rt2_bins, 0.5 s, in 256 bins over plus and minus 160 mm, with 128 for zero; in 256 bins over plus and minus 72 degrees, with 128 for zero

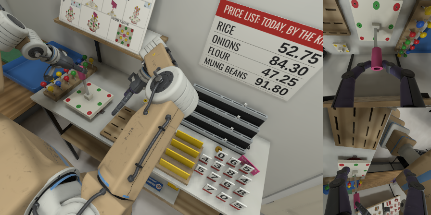R 391 -71 1062, -43 42 -80, -90 -31 31, 126, tips 0 -74 146, 0 74 147. L 413 157 1098, 59 5 -81, -8 100 0, 20, tips 0 18 146, 0 -19 146. Base. Camera 36 -380 1617, 59 23 -77, 48 -87 12

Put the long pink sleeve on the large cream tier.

0 128 128 128 128 128 128 0 128 128 128 128 128 128 128 128 74 128 128 128 244 128 128 128 128 128 128 128 128 128
